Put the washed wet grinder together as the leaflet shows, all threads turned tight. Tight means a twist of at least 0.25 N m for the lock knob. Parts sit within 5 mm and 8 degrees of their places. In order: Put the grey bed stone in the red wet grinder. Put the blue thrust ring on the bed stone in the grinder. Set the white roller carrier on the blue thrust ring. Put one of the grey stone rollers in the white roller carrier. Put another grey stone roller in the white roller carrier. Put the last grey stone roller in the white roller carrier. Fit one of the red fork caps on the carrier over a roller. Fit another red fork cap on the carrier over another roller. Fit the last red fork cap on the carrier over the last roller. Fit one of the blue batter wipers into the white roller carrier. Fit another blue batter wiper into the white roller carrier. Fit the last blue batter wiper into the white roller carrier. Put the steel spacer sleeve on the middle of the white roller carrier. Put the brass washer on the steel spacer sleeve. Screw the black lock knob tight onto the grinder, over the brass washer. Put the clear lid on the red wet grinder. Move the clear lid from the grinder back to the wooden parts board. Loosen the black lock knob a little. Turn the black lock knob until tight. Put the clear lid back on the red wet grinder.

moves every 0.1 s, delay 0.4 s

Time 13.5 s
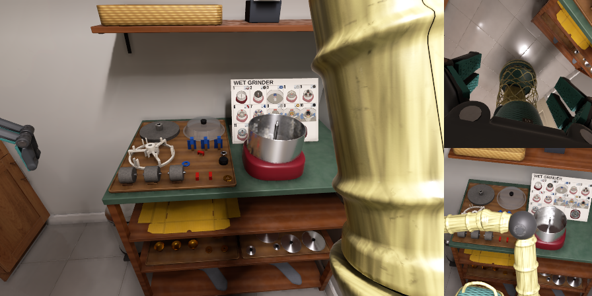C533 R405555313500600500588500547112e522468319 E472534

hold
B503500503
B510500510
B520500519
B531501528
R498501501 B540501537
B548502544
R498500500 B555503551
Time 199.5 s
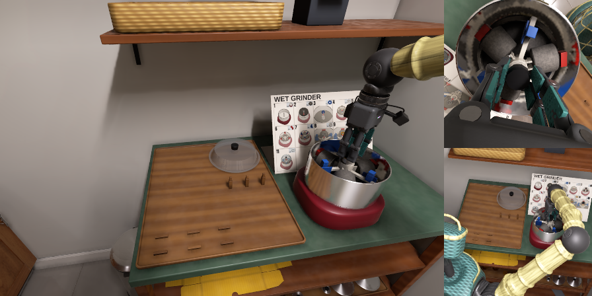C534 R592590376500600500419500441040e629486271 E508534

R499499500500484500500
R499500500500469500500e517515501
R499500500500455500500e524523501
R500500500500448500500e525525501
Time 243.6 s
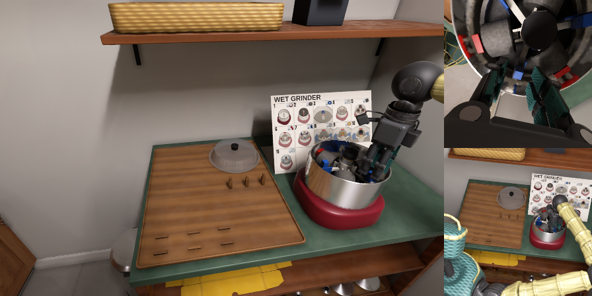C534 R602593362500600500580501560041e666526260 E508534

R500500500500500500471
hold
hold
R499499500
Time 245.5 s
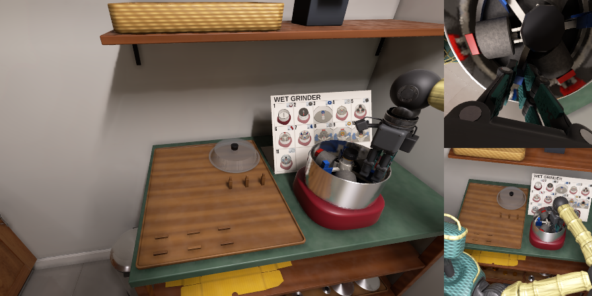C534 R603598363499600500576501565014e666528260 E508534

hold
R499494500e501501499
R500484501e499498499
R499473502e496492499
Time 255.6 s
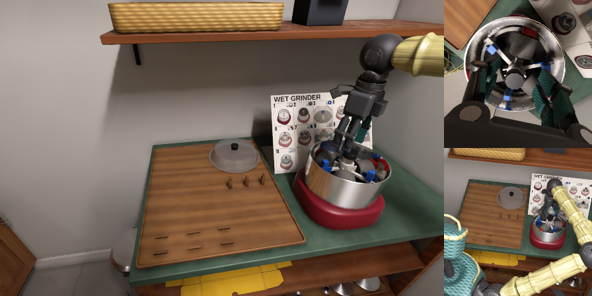C534 R588582382499600501579500561065e651515279 E508534

hold
R499502500
hold
hold
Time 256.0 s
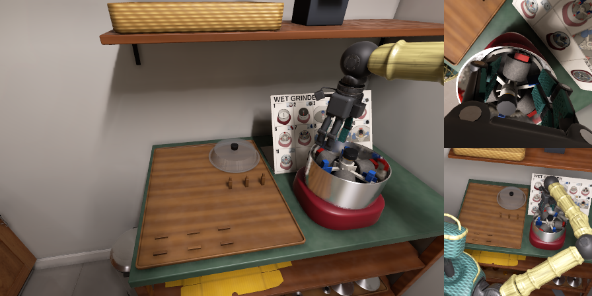C534 R583589390498600502580500560065e646516287 E508534

R501505498
R501509498501500501500
R501510499e505508499
R501509500e503507501
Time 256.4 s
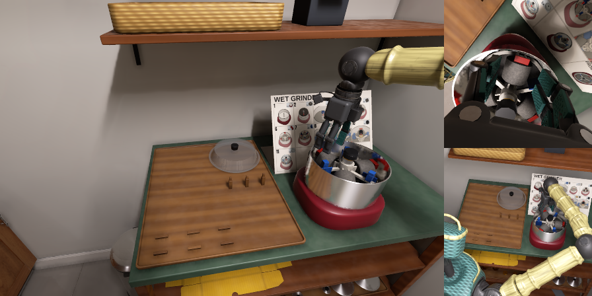C534 R582591390498600502580500560065e646517287 E508534

R500505500
hold
R499499499
hold
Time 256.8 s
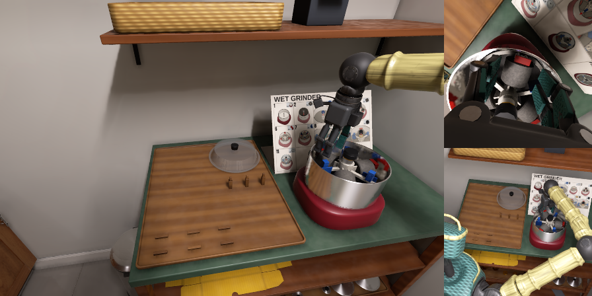C534 R583594390497600503580500560065e648518287 E508534

hold
R499502500
R499504500
R499505500
R499505500
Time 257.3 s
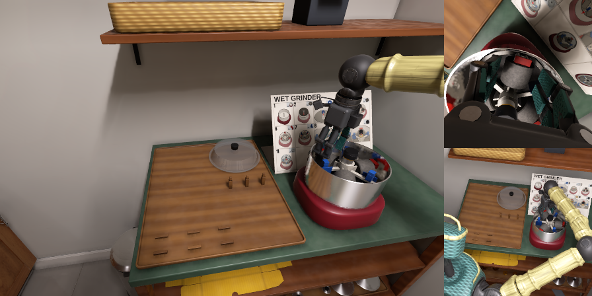C534 R583595389497600503580500560065e648519287 E508534

R499505500
R499505500
R499505500
R500505500
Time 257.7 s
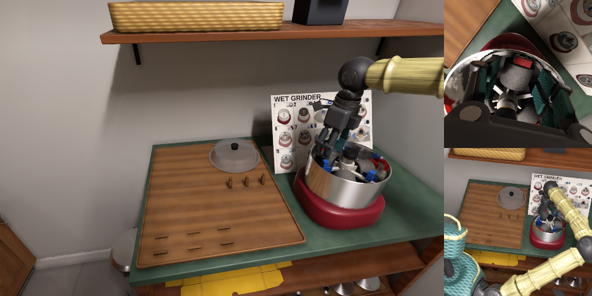C534 R583596390497600503580500560065e648519287 E508534

R500505500
R499505500
R499505500
R499504500
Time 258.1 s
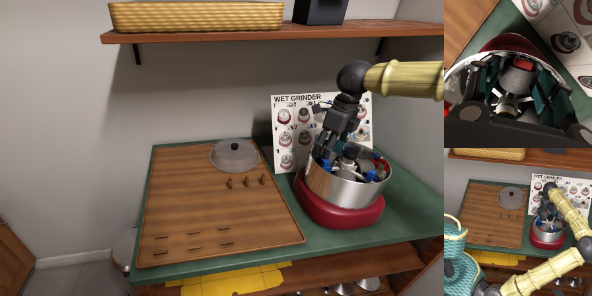C534 R582599390497600503580500560065e648520288 E508534

R499504500
R499504500
R499505500
R499504500e502504502
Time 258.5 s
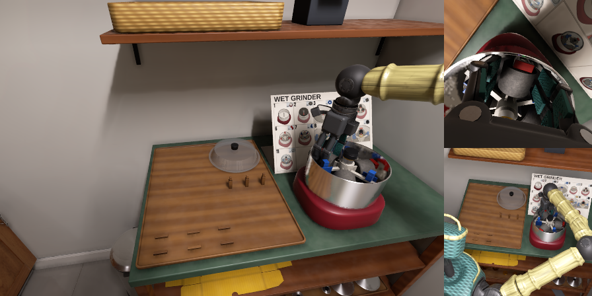C534 R583601390497600503580500560065e648520288 E508534

R500502500
hold
hold
hold
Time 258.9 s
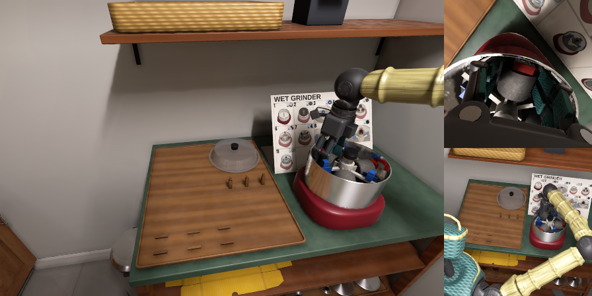C534 R582604390497600503580500560065e648521289 E508534

R499500500500500500460
R499500500500500500460
R499500500500500500460
R500500500500500500490
R500500500500500500490
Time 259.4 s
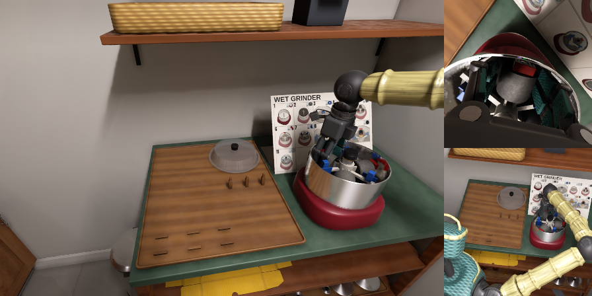C534 R582605390497600503580500560065e649522289 E508534

R500500500500500500490
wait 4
R499500500
R499500499500498499500
R498500499500497499500
R498500498500497500500
R498500498499496500500
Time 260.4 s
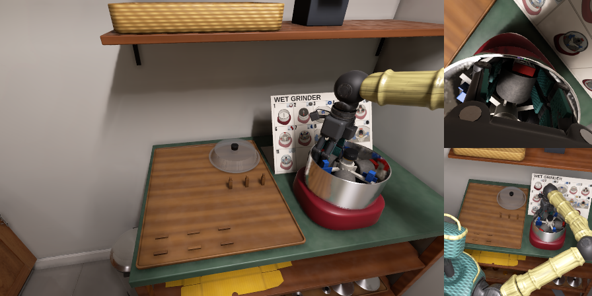C534 R582605390497600503580501560059e649522289 E508534

R498500499
R498500499500498500500
hold
hold
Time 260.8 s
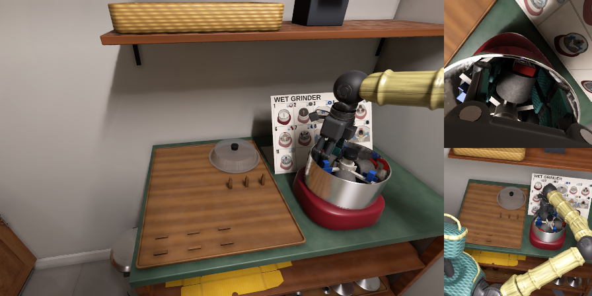C534 R582605389497600503578500563059e649522289 E508534

hold
R499500500500500500510
R499500500500500500505
hold
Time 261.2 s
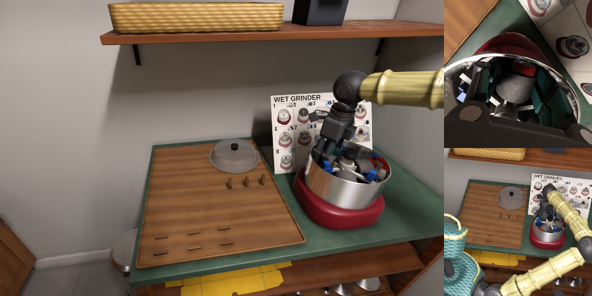C534 R582605389497600503576500565059e649522289 E508534

hold
hold
hold
R500488500
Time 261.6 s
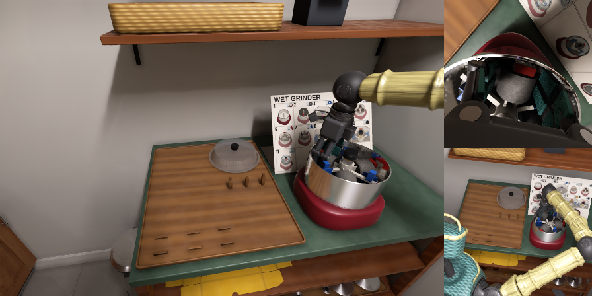C534 R581605389497600503576500565065e649522289 E508534

R500476499e499494495
R500469498e499492494
R502468497e499490493
R506470493499501499500e501490489
R511474486498503499500e505493484
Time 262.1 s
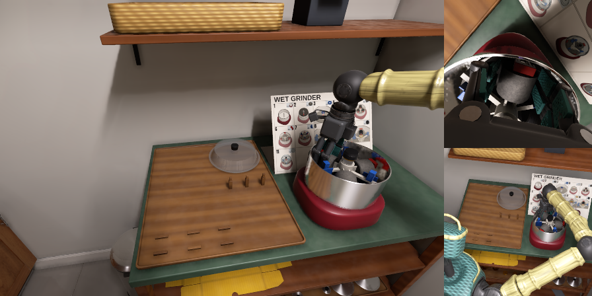C534 R582603389497600503576500565064e648522288 E508534

R516482479498503499500e510496480
R519490477498503498500e513499478
R516496480
R512499486499501499500
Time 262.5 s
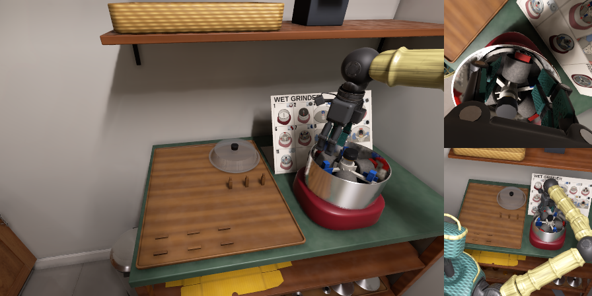C534 R583589387498600503576500565064e649517285 E508534

R506500493499501499500
hold
hold
R499500500
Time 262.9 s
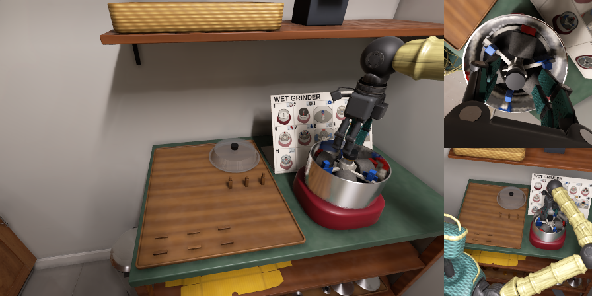C534 R590584378499600501579500561064e654517276 E508534

R500501499500500500490
R500506499500501500500
R499512499500502500500
R499513499500502500500
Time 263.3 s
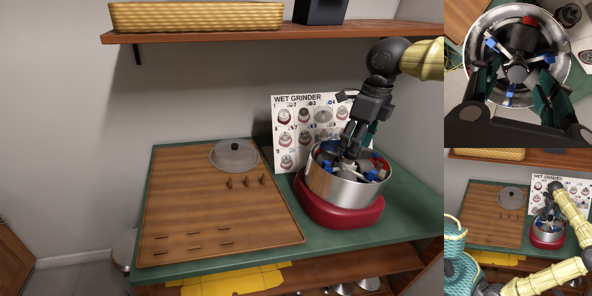C534 R592584376500600500579500561064e655517274 E508534

R499509499
hold
hold
R500500500
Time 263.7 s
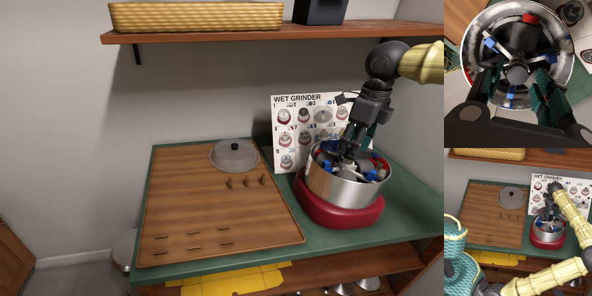C534 R592587376500600500580500559054e655517274 E508534

hold
hold
hold
R499499500500500500460
R499499500500500500460
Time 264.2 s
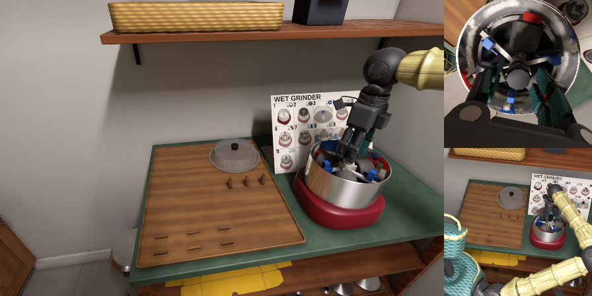C534 R592589376500600500581500559054e655518274 E508534

R499500500500500500460
R499500500500500500463
hold
hold
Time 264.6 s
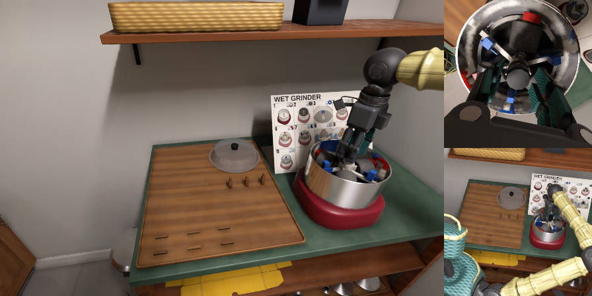C534 R592589376500600500581500559044e655518274 E508534

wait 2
R499500500500508500500
R499500500500518500500e499497500
R499500500500532500500
R499500500500545500500e493488498
R499500500500551500500
